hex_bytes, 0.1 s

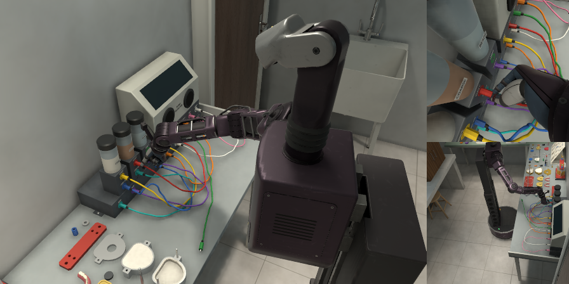R -250 862 965, -70 69 -18, 36 57 74, 0, tips 10 31 105, 14 44 106, 5 38 53, -9 35 47, -18 35 43. Base. Camera 1012, 0 62 79, 100 0 0

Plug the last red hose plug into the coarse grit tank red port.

8057EF807800800800FFD7FE80E7FE800800800800800800800800800800800800800800800
